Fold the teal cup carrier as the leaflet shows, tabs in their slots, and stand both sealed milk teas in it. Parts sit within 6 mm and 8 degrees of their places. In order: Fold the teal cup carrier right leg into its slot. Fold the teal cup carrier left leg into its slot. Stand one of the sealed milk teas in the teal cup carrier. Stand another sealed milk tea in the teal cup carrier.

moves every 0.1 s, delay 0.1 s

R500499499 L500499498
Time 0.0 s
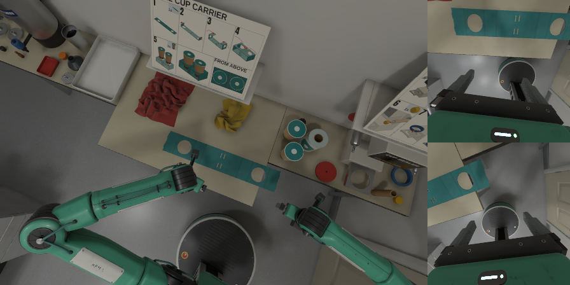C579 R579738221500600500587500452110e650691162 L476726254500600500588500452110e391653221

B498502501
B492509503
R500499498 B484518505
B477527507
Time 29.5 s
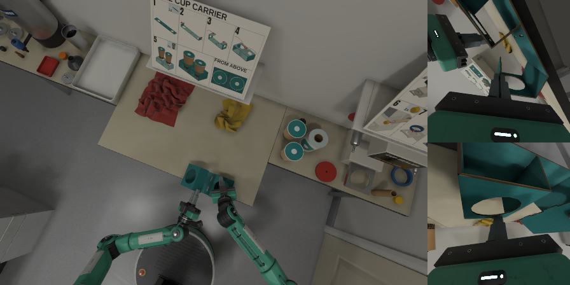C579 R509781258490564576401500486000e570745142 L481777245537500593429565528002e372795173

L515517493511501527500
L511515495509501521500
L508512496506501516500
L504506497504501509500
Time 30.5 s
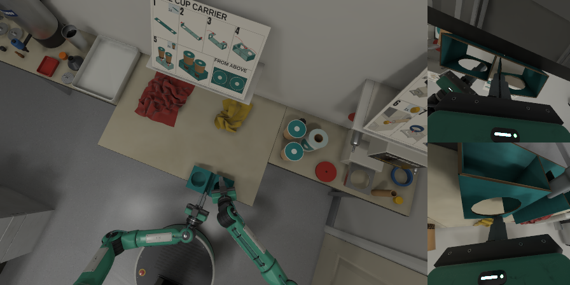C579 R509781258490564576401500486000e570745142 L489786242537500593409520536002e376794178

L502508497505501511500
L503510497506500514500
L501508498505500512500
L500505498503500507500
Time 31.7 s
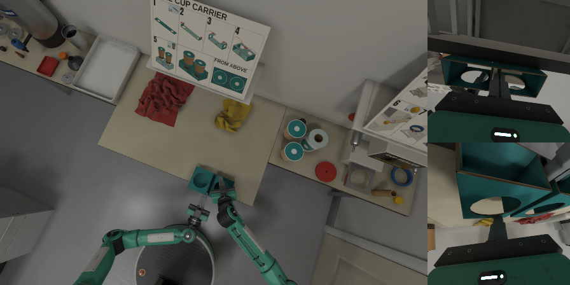C579 R509781258490564576401500486000e570745142 L490791241537500593407499537002e377793179

L502501498
L500501499
L498501500
hold
hold
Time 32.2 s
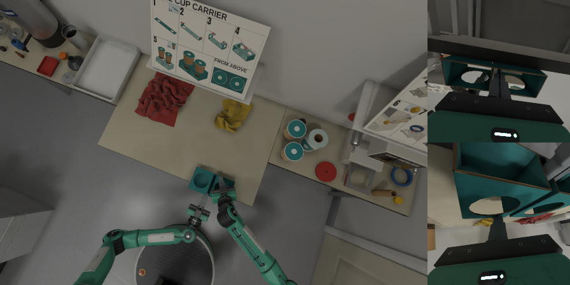C579 R509781258490564576401500486000e570745142 L491791241538500593407499538002e377793179

L498501500
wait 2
R500494499500500500500 L499499499
R501485498 L501498499500501500500
R505474497 L504497506
R507470496500501501513 L506497515
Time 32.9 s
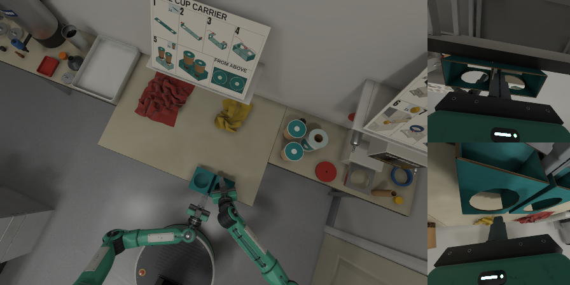C579 R510777258489564576401500486000e571743142 L491791241538500592408499538002e377793179

R506476498499508508500 L508498521
R502486501497515516522 L508500523
R499490503495521523500 L508500524
R499489504495526527520e487519504 L508499524
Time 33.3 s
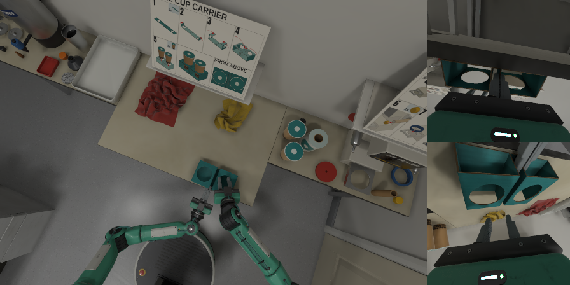C579 R512769257490564576401484501032e572741141 L495791250538500592408499538002e381791183

R499488504495528530500e484521505 L508498522
R499488503494528530520e484519506 L507499518500499500510
R499488503494528530500 L504499510
R498488504494528530520 L500500503
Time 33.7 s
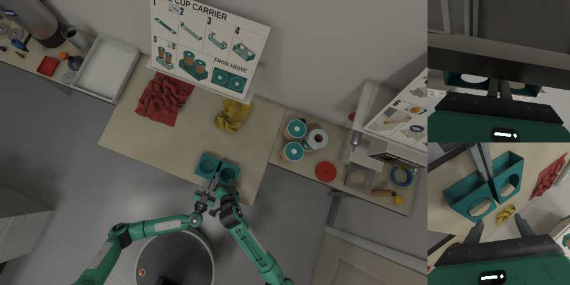C579 R512764259492567574426446540072e567749143 L498791259538500593407499538012e386789187

R498488504494528530500 L498499499
R498487504494529530518 L497499497
R499488504495529529500 L496499493
R499487504495528529500 L494499487
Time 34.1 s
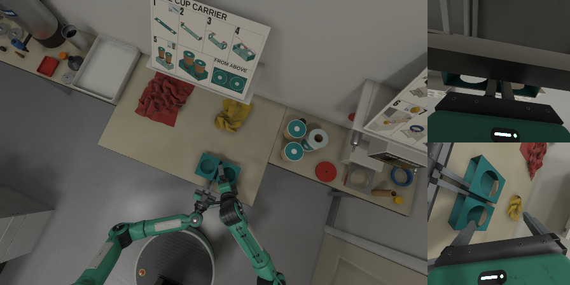C579 R512759261492569571479429567110e559755147 L498791259537500593407499537012e386789187

R498488504494528530500 L491499479
R498487504494528530500 L488498475499500499509e487505492
R498487504494528530500 L483493484495499492500
R499487504494528529500 L479485497490498484522
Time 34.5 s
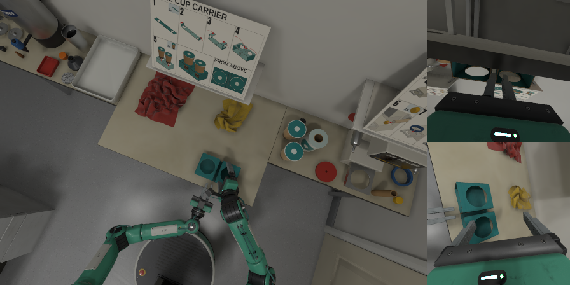C579 R512754263489571569539439569110e551760151 L494790250538501593407501538021e382791184

R499487504494529530500 L470477505485496476500
R498487504495528530500 L463472508481494469519
R498487504495527529500 L459467511480493465500
R498487504495525527500e472506512 L459465514480492465519
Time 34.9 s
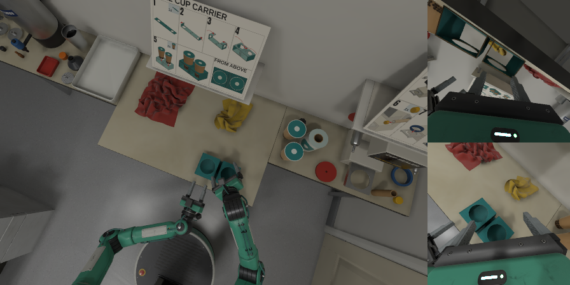C579 R512749265486571569584473546110e540765155 L480781253533510594414545526056e374793180

R499485505496520520500 L460464518481492465500
R499485506497513513500 L461464522481491464521
R500489503499506506500 L463462527481490464500
R500495500 L465461531482490464514
